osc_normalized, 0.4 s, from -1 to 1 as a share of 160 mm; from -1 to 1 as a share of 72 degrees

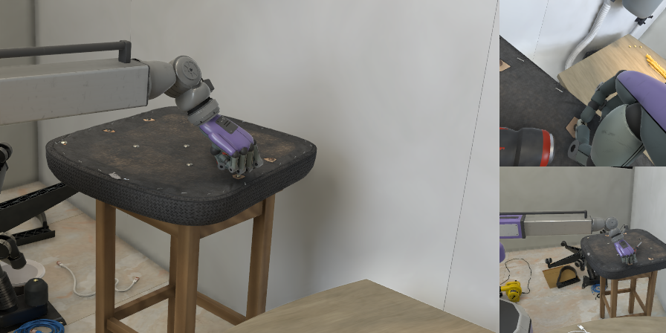R 554 729 204, 2 18 -98, 99 -11 1, 0, tips 18 38 103, 20 57 102, 6 34 79, -7 30 71, -18 31 62. Camera 964 -712 783, -24 90 -35, 96 28 7

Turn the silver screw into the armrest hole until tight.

[0.009, -0.005, 0.005, -0.095, -0.023, 0.507, 0.96, -0.004, -0.042, 0.004, -0.006, 0.037, 0.009, 0.000, 0.003, 0.012, -0.003, 0.005, 0.012, -0.002, 0.003, 0.013]
